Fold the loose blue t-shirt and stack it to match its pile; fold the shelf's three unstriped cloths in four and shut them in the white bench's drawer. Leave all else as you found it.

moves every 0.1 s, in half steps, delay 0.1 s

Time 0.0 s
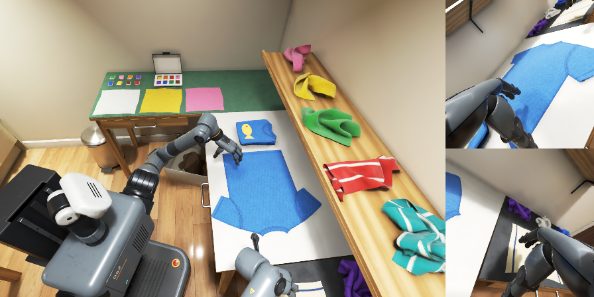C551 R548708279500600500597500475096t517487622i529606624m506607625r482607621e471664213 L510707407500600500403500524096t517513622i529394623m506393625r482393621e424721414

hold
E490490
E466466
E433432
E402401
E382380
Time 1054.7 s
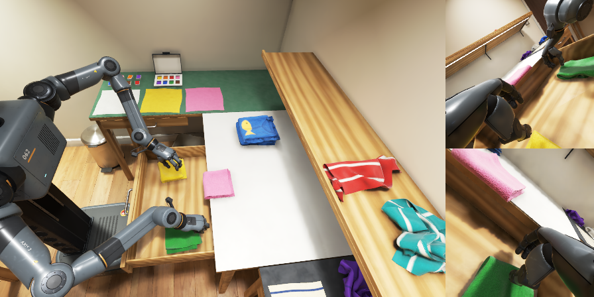C551 R477746336500600500599500514034t517521624i526572624m506572625r487540567e386677274 L443727406535593486414538535045t517484623i526423624m506423625r487460566e366640483

R500518498
hold
R500500500
hold
R500500500
R500504500
R500508500500502502500
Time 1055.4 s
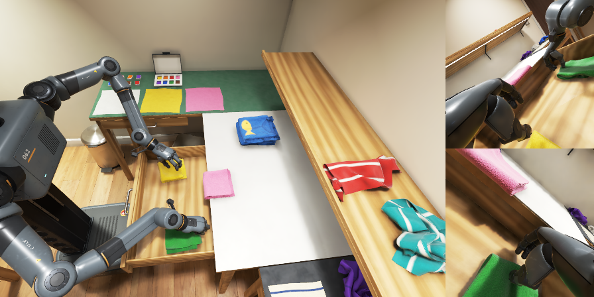C551 R477748336500600500599500514034t517521624i526572624m506572625r487540567e386678275 L443727406535593486414538535045t517484623i526423624m506423625r487460566e366640483

R500512500
R500512500500500502500
R500514500500500502500
R502514500502500502500e507498505
R500512502502500502500
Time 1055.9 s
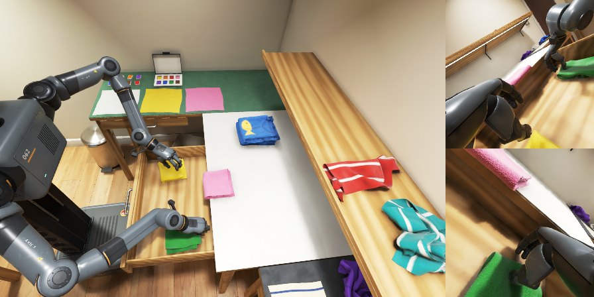C551 R477752336498600500599502513034t517521624i526572624m506572625r487540567e387679276 L443727406535593486414538535045t517484623i526423624m506423625r487460566e366640483

R500508500500500502500
R500506500
hold
Rt499500500
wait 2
R496502499500500502500
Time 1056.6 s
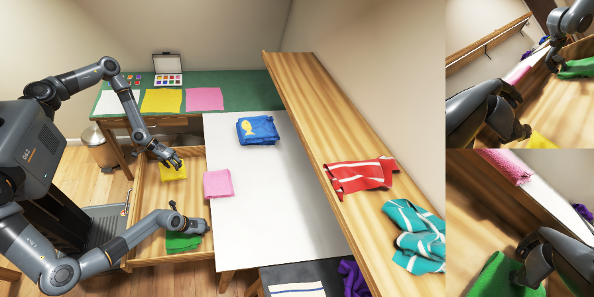C551 R477753336497600500599503513034t516521624i526572624m506572625r487540567e388679277 L443727406535593486414538535045t517484623i526423624m506423625r487460566e366640483

R494502499499500506500
R492502499499500506500
R490504499499500506500
R488504498499500508500
R486504498499500510500t501499499
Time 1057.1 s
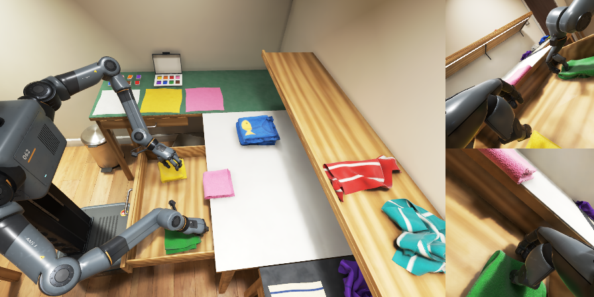C551 R475754336491600499599510513033t516522624i526572624m506572625r487540567e388678277 L443727406535593486414538535045t517484623i526423624m506423625r487460566e366640483

R486504498499500510500
R486504498499500510500t501498500
R486502498499500510500
R486502498498500512500
R486504498498500512500t500498501
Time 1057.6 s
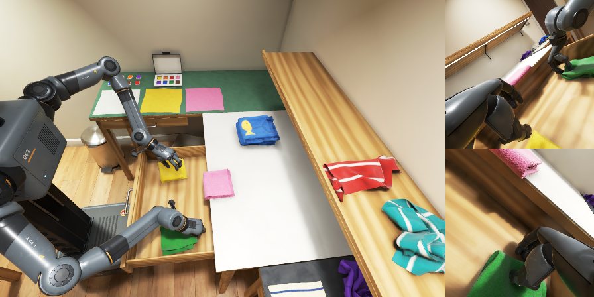C551 R471754335480598497597520513033t517522623i526572624m506572625r487540567e389677277 L443727406535593486414538535045t517484623i526423624m506423625r487460566e366640483

R488504498499500510500
R486504498499500510500
R486504498499500510500
R488504498499500508500
R490502499499500508500
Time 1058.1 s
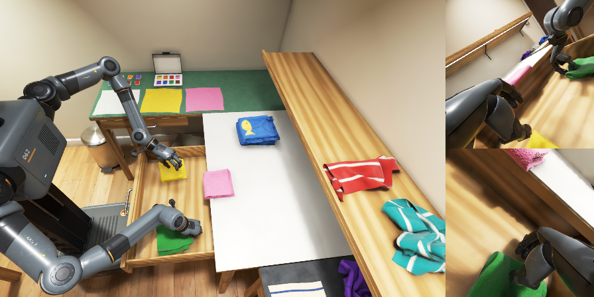C551 R467755334472596496595529512034t517521624i526572624m506572625r487540567e390676277 L443727406535593486414538535045t517484623i526423624m506423625r487460566e366640483

R490502499499500506500t499499500
R492504499499500504500
R496504499499500504500
R498504500
hold
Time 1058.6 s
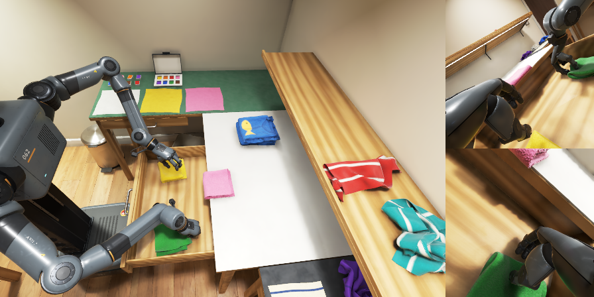C551 R465755334468595496594533512034t516521624i526571624m506572625r487540567e391676278 L443727406535593486414538535045t517484623i526423624m506423625r487460566e366640483

Ri500501501
Rt500503500i500499500m500496499
R496504499500500502500t500505500i500496500m500494499
R494504499499500504500i500495500m500494500
R494502499499500506500t500505500m500496500
R494500497499498506500t500504500i500496500m500496500
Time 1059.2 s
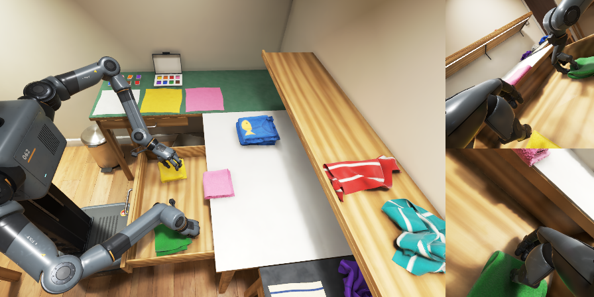C551 R464755334465594495593535512024t517526624i525567625m506566625r487540567e391675278 L443727406535593486414538535045t517484623i526423624m506423625r487460566e366640483

R494500499499498508500t500504500i500495500m500495500
R494500499499500510500t500504500m500495500
R496500499499500510500t500504500i500495500m500495500
R496500499499500510500t500504500i500495500m500495500
R494496499499500510500t500504500i500495500m500495500
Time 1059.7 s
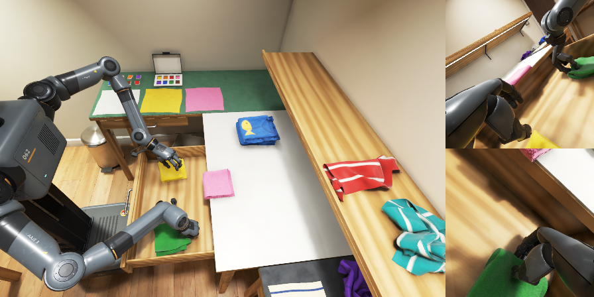C551 R463755334457590494589543512012t517531624i525561625m506559625r487540567e393675280 L443727406535593486414538535045t517484623i526423624m506423625r487460566e366640483

R494494499499500508500t500505500i499494500m500495500
R496496499499500506500t500506500i499494500m500494500
Rt500507500i499494500m500494500
Rt501508499i499493499m500493499
Rt501504499i499492499m500492499
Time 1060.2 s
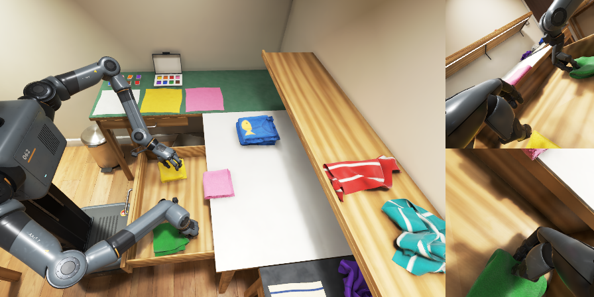C551 R462754334453588493587547512006t516532625i524555626m506554626r487540567e394674280 L443727406535593486414538535045t517484623i526423624m506423625r487460566e366640483

Rt502514496i499493498m500493497r500500499
Rt504530489i499486494m500487492r500500497
Rt506543480i498481491m500482488
Rt507546477i498480490m500480487r500500497
Rr500500497
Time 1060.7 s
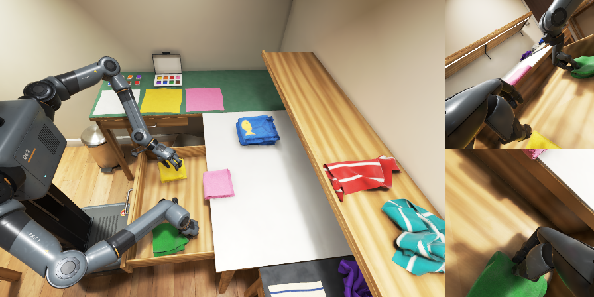C551 R462754334453588493587547512001t516533625i524551625m506551625r487540564e394674280 L443727406535593486414538535045t517484623i526423624m506423625r487460566e366640483

Rr500500497
Rr500500497
Rr500500497
hold
R496490497501500496500r500501497
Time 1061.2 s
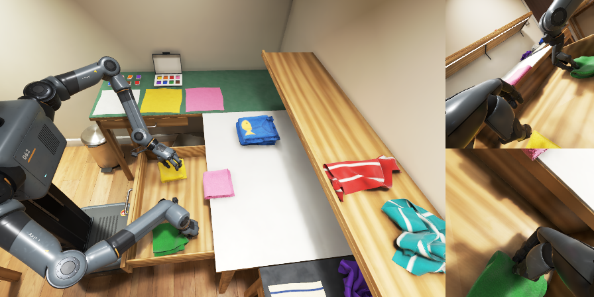C551 R462754334453588493587547512001t516534625i524551625m506551625r487540559e394674280 L443727406535593486414538535045t517484623i526423624m506423625r487460566e366640483

R490478497501500494500
R486472498501502492500
R484468498501500492500r500501499
R484464498501500490500t507543478e486480470
R486462498501500490500r500501499
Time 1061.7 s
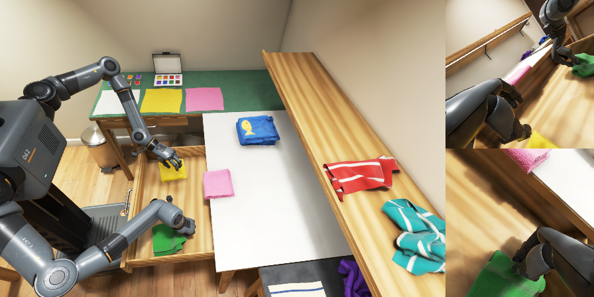C551 R459746333460592494591540512001t516534625i524551625m506552625r487542557e390671273 L443727406535593486414538535045t517484623i526423624m506423625r487460566e366640483

R484460498501500490500
R484456498501500490500
R484454498502500488500
R484452498502500484500
R484448498503500482500
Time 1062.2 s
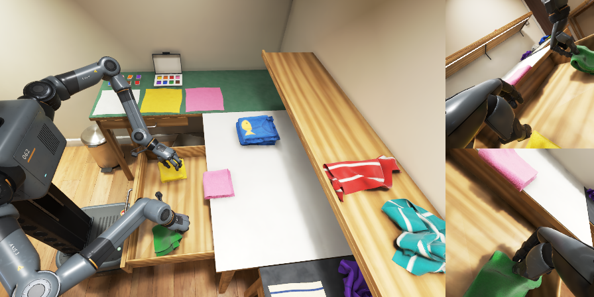C551 R455734333472596496595528513000t516535624i524551625m506552626r486543556e384666264 L443727406535593486414538535045t517484623i526423624m506423625r487460566e366640483

R484448498502500484500
R484446498503500482500
R484446498503500482500
R488444500503500480500e479468475
R492444499503500480500
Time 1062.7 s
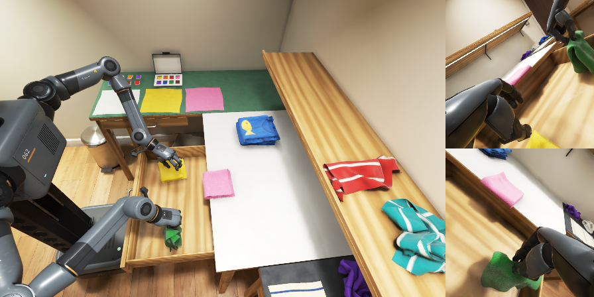C551 R451719332490599499599510513000t516535624i524552625m506552626r486543556e378659256 L443727406535593486414538535045t517484623i526423624m506423625r487460566e366640483

R498442500502500484500
R506440501502500486500
R516438504502500488500
R525438506502500488500
R533438507502500486500
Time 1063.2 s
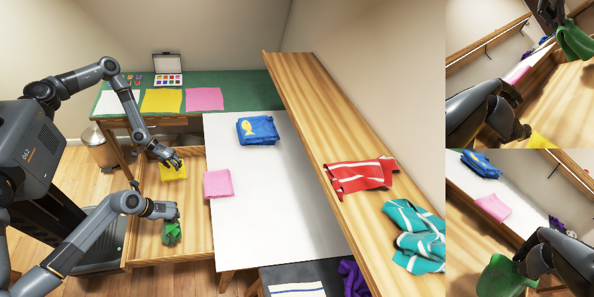C551 R455702333504600501599496513000t516536624i524552625m506552626r486543556e376653254 L443727406535593486414538535045t517484623i526423624m506423625r487460566e366640483

R537442507502500488500
R541446510502500488500
R543456510500500486500
R545468510500500486500
R545478508502500486500
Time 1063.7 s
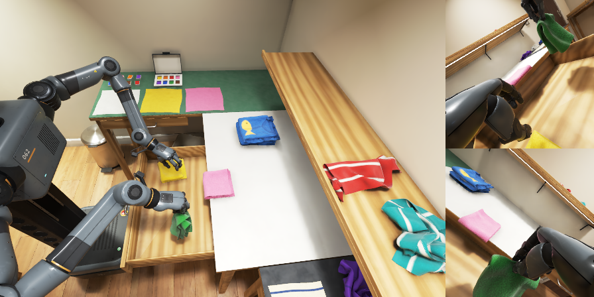C551 R467689336516599502598484513000t516536624i524552625m506553626r486543556e381653257 L443727406535593486414538535045t517484623i526423624m506423625r487460566e366640483

R549484509502500488500
R551488511502502488500e525508522
R555490514502500488500
R557490512501500490500
R559492512501500490500
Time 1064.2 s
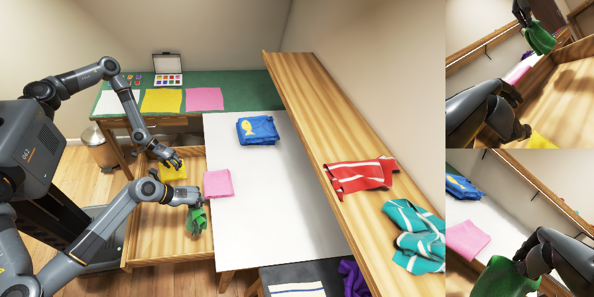C551 R482686339525597504596474513000t516536624i524552625m506553626r486543556e388655264 L443727406535593486414538535045t517484623i526423624m506423625r487460566e366640483

R561494513502500488500
R561494513502500488500
R561496513501500490500
R559498512501500490500
R555498510502500488500
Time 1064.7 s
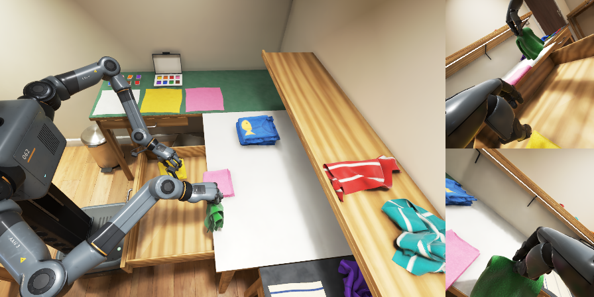C551 R499684343534594505593466513000t516536624i524552625m506553626r486543556e396659273 L443727406535593486414538535045t517484623i526423624m506423625r487460566e366640483

R553500510501500490500
R551500509501500492500e522500531
R548502507501500492500
R546502506501502492500
R545504508501502494500
